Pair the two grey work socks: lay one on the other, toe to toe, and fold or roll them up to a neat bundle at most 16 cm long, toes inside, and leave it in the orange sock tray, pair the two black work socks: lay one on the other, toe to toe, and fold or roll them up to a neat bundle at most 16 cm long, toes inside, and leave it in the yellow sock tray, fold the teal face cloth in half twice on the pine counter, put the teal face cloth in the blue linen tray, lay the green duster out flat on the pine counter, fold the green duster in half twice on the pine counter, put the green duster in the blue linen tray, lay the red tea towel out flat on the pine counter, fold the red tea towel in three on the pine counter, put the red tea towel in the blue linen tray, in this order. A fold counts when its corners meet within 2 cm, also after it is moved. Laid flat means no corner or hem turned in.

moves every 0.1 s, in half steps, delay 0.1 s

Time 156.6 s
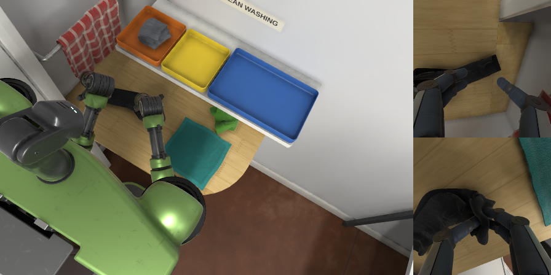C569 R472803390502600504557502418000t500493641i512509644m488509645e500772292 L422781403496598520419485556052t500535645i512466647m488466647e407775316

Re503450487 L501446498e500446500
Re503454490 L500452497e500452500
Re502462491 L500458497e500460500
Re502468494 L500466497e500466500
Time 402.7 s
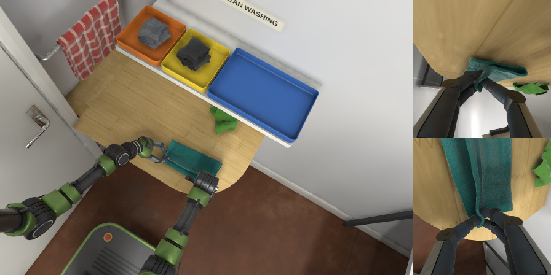C569 R543815321528582550540443571000t500491646i512505647m488505647e496750229 L496813346576565491515496599000t500504644i512496647m488496646e397753270

R498496496t500507496i500498496m500498497 L495498493t500498497i500501497m500501497
R498494493t500494500i500509499m500509500 L494496492t500511501i500490500m500490500
R498494493t500496501i500505500m500505500 L493496489t500507502i500495500m500495501
R495492493t500488501i500511500m500511500 L493496489t500515502i500489500m500488501
R495494493t500494500i500505500m500505500 L494496488t500507501i500494500m500494501
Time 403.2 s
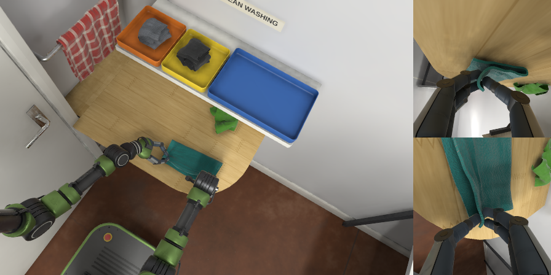C569 R543814320529582550540443571006t500488645i512511646m488511647e495751228 L495813345576565491515496599005t500511645i512489646m488489646e396753269

R495494493t500493500i500507500m500507500 L493498489t500508500i500492500m500492500
R495494493 L493498489t500503500i500496500m500496500
R495494493t500495500i500505500m500505500 L495496491t500505500i500495500m500495500
R495494493i500504500m500504500 L495496491i500496500m500496500
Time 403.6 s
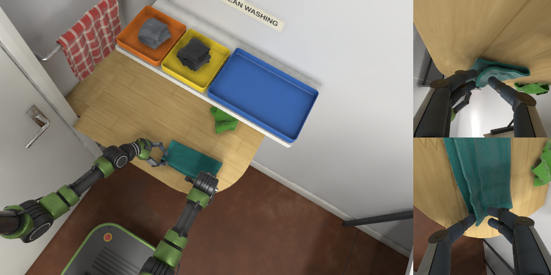C569 R543814319529582550540443571020t500481646i512518646m488518647e495751227 L494813343576565491515496599020t500519645i512482646m488482647e395753268

R497494495t500496500i500505500m500505500 L496496489t500505500i500495500m500495500
R497494495t500496500i500504500m500504500 L494498488
R497494495t500496500i500504500m500504500 L494498488t500504500i500496500m500496500
R497494495t500496500i500504500m500504500 L493498489t500504500i500496500m500496500
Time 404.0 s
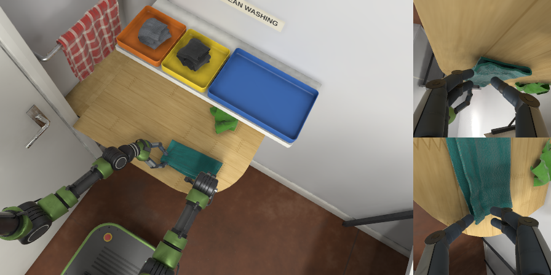C569 R542813319528582550540443571031t500475646i512523647m488523647e494751226 L493812342576565491515496599031t500525645i512477647m488476647e393754266

R497494495t500496500i500504500m500504500 L493496489t500504500i500496500m500496500
R497494495 L493496489
R497494495
Rt500496500i500504500m500504500 Lt500504500i500496500m500496500
